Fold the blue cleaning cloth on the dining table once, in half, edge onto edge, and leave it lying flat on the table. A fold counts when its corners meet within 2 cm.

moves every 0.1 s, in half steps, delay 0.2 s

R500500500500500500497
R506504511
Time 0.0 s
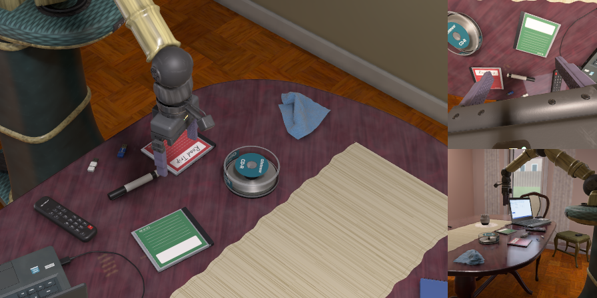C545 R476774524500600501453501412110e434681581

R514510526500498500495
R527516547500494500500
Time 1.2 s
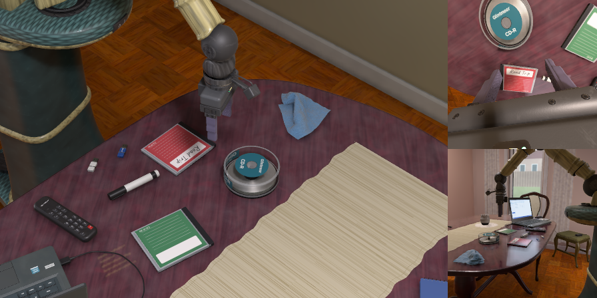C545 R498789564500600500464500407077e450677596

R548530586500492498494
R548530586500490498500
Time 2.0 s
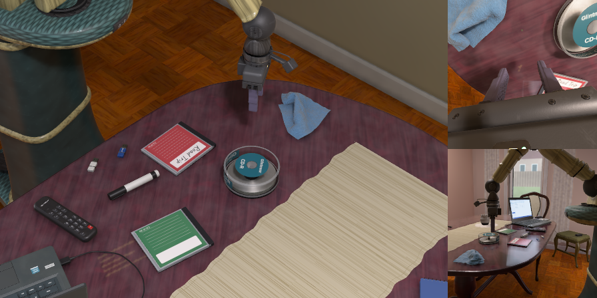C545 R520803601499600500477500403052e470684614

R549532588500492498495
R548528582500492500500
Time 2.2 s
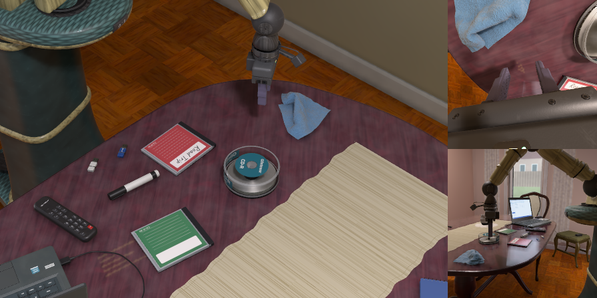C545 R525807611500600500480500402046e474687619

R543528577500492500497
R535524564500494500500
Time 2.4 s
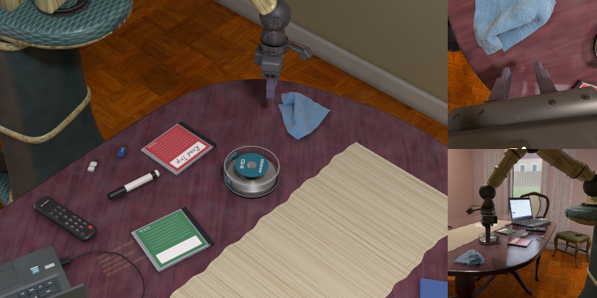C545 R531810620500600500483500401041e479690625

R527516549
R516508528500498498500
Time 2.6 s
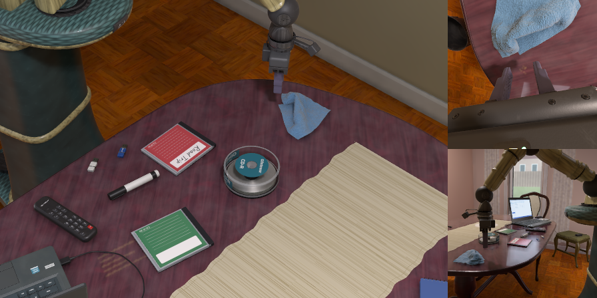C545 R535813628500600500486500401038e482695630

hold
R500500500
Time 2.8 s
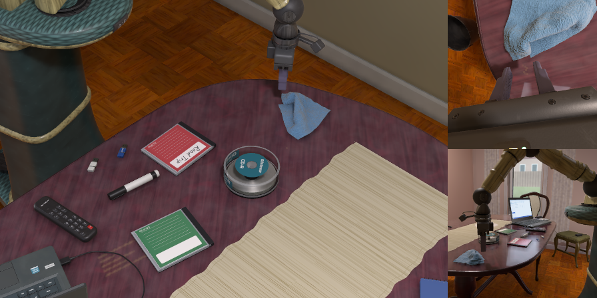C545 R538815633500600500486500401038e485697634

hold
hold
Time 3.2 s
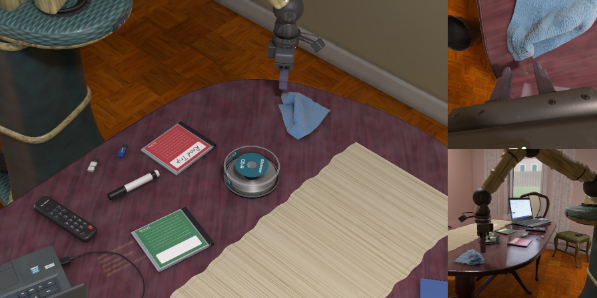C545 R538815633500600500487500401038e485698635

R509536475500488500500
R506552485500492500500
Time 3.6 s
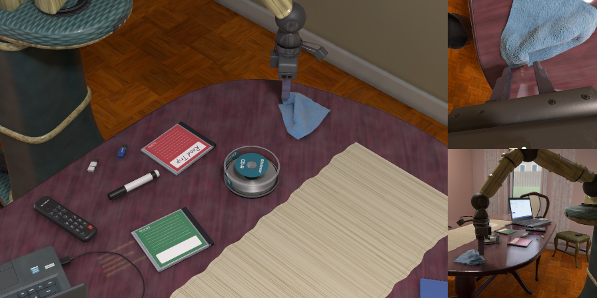C545 R540821629500600500493500400038e486702632

R498528498
R497512496
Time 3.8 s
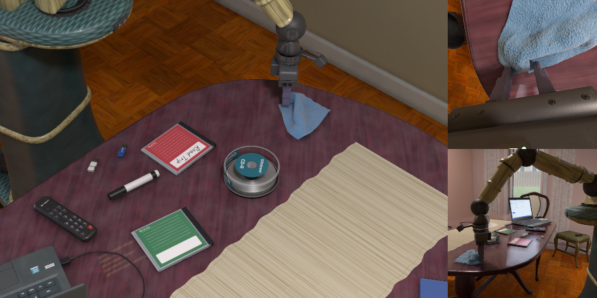C545 R540827630500600500495500400038e488708632

hold
R500502498500500500497
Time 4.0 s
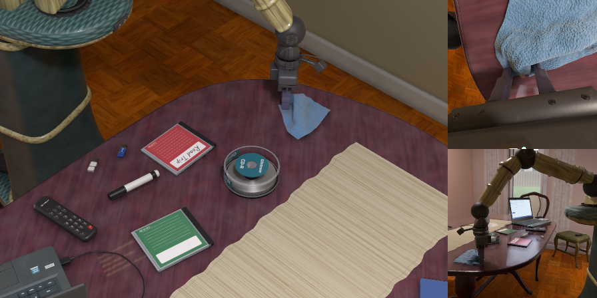C545 R540829630500600500494500400038e489710632

R500500500500500500509
R500502500
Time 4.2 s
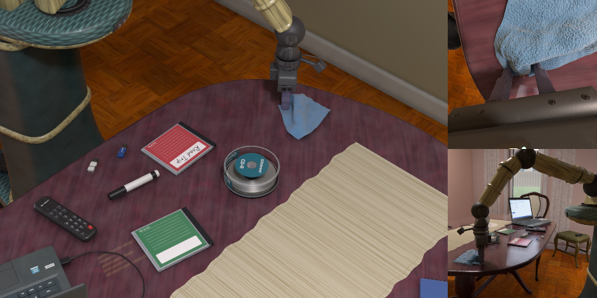C545 R540829629500600500494500400038e489710631

R500506500
R498508500
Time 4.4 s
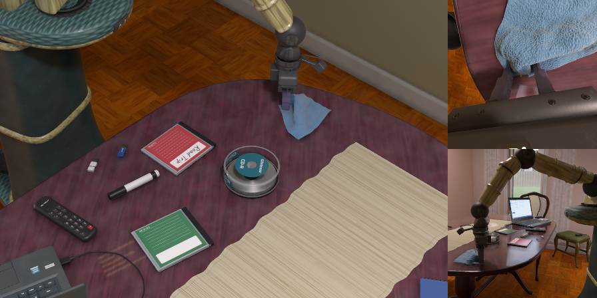C545 R540829629500600500494500400037e489710631

R498508502
R500508502
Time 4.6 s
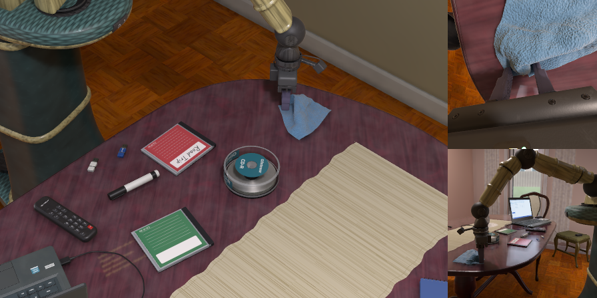C545 R540829629500600500494500400037e489711631

R501508504
R501508504500500500510
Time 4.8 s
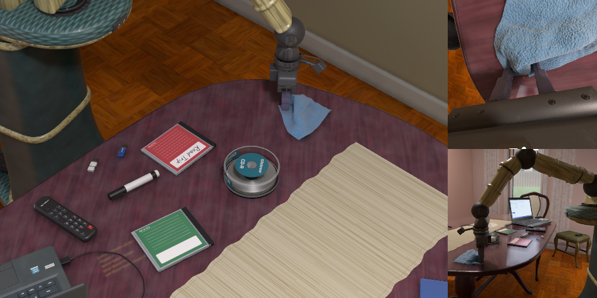C545 R540829629500600500494500400037e489711631

R494506501500504500500
R485504496500508500521
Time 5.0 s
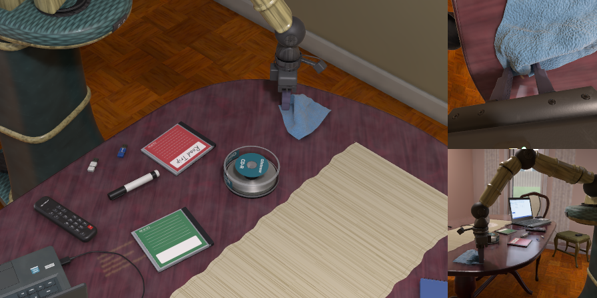C545 R540829629500600500494500400037e489711631

R479504493500510502500
R477504491498512502531
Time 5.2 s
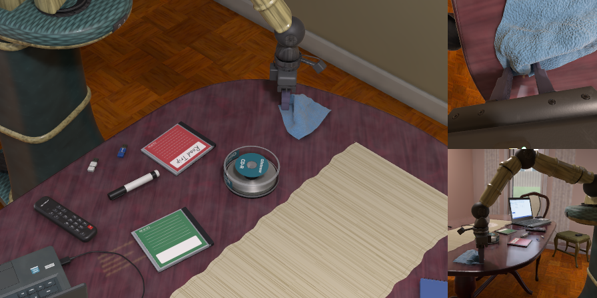C545 R539829629501600500493500400037e489710631

R478504489498512500500
R479504491500512500515
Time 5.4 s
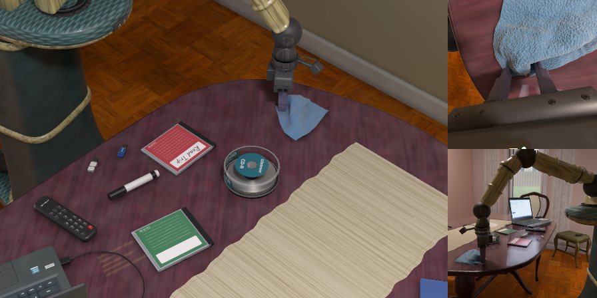C545 R537829628500600500489500401053e488709631

R479504491500512500500
R479504493500510500510
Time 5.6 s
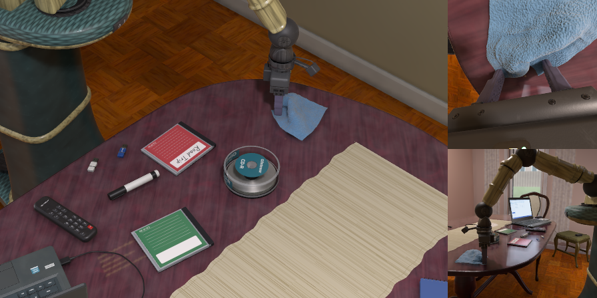C545 R535829627500600500484500401077e488708631

R479504493500512502500
R479504491498512502511
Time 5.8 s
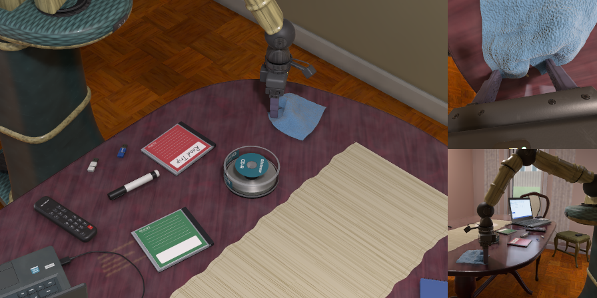C545 R533829626501600500480500402087e488707630

R477504491498512500500
R477504495500512500510
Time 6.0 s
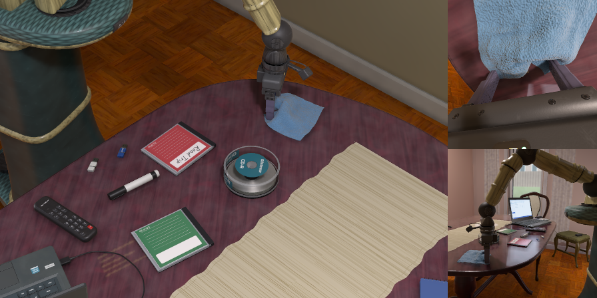C545 R531829625500600500475500403098e487706630

R479504493500510502500
R478504489500510502500
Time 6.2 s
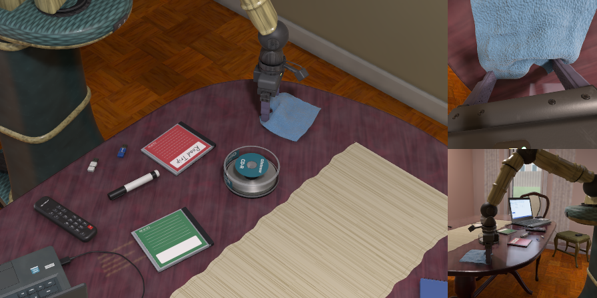C545 R529829625501600500471500404109e487704630

R483504490500510500500
R491504495
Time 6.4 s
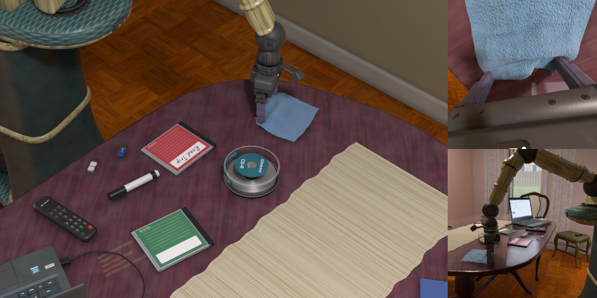C545 R527829624500600500468500405110e486704630

hold
hold
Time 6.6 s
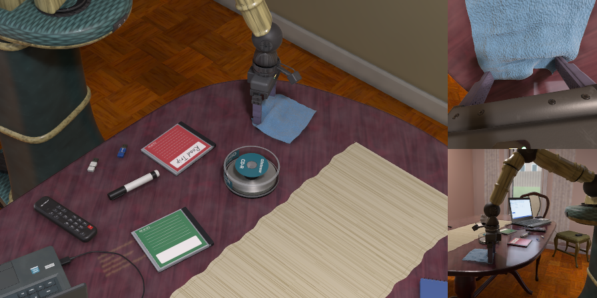C545 R525829623501600500465500406110e486703629

R498482500500500502497
R498460498500500502490
R500446488500500500485
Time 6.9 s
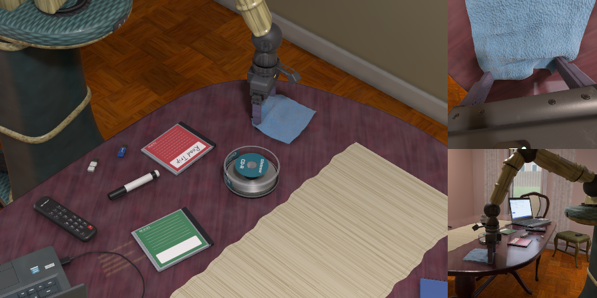C545 R525829623500600500465500406110e486703629

R502448471500502500467
R506460455500504500500
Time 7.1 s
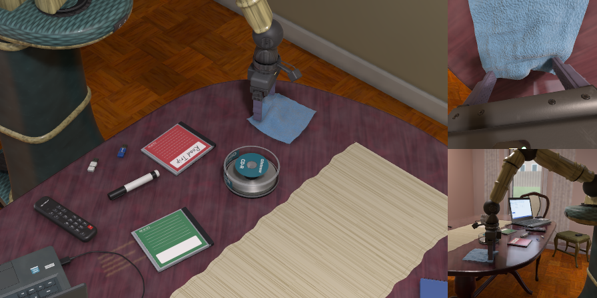C545 R525825623500600500465500406100e484699629

R506472443500506500474
R508482438500506500500
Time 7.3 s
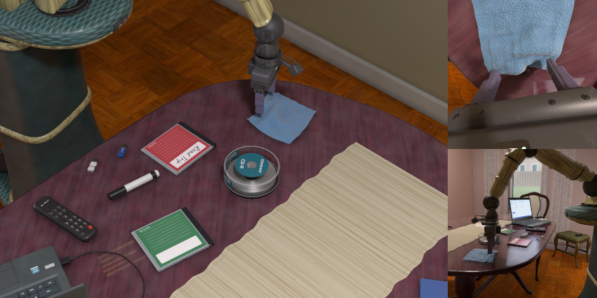C545 R526820620500600500464500407071e482696627

R509492446
R506496471500502500500
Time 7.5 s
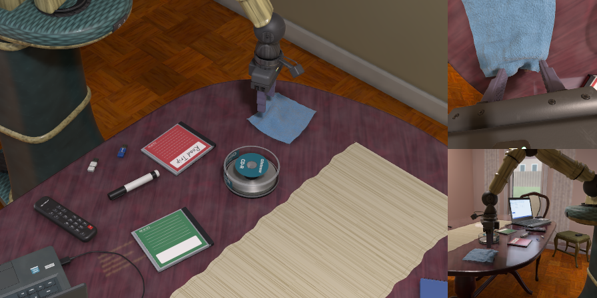C545 R526816613500600500462500408047e480694624

hold
hold
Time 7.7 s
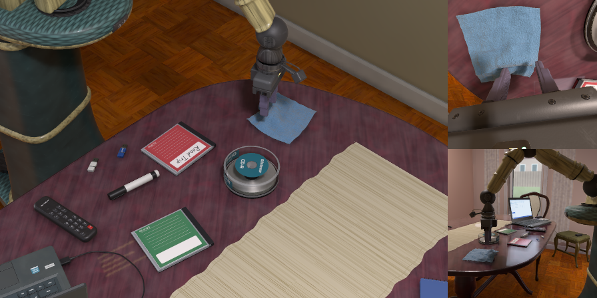C545 R527815607500600500461500408045e479695620

hold
R498500500
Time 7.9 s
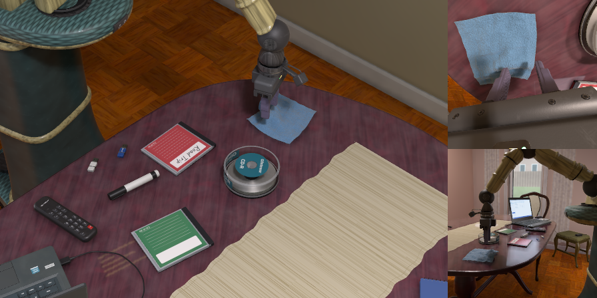C545 R528815606500600500460500408045e479696619

R499502496
R495504507500502500503
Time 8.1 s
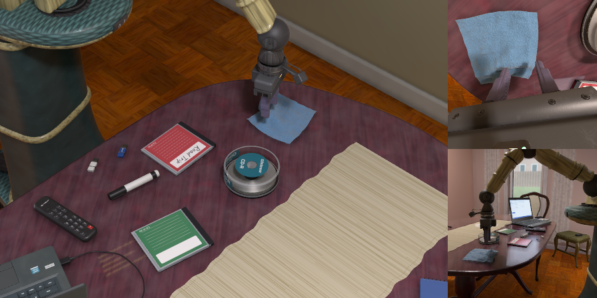C545 R527815607500600500460500408045e479696620

R489506526500504500500
R484516547500506500503
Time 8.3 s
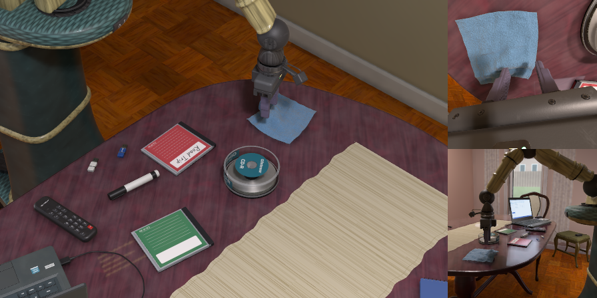C545 R527815607500600500460500408045e479696620

R482528557500508500500
R483538549500508500500
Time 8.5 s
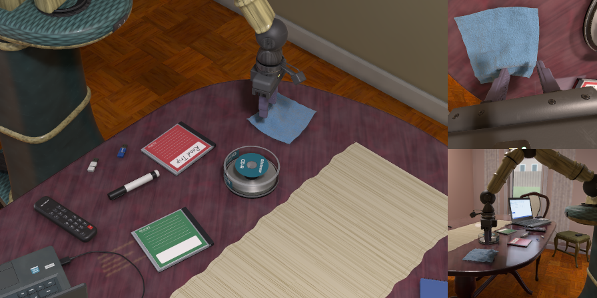C545 R526816609500600500459500409048e480695621

R489544534500506500500
R495544519
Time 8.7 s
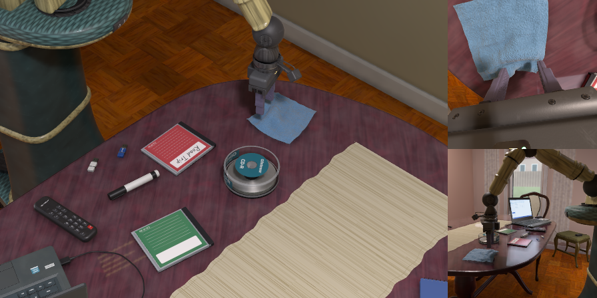C545 R524819615500600500456500410051e481695625

R497540508
R500526502
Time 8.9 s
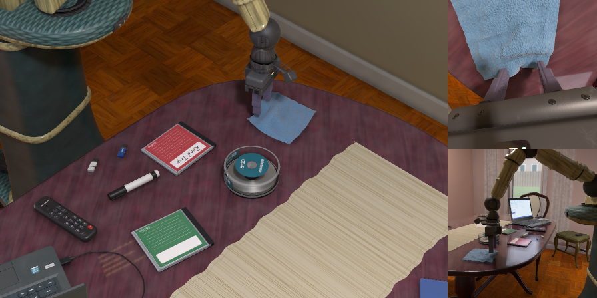C545 R523824619500600500454500411051e483698627

R500510500
hold
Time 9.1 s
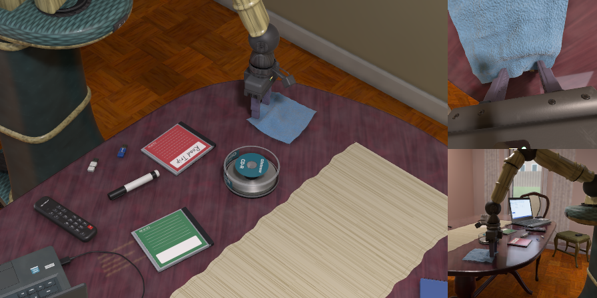C545 R523828620500600500454500411051e485701628

hold
R495504497500502500509
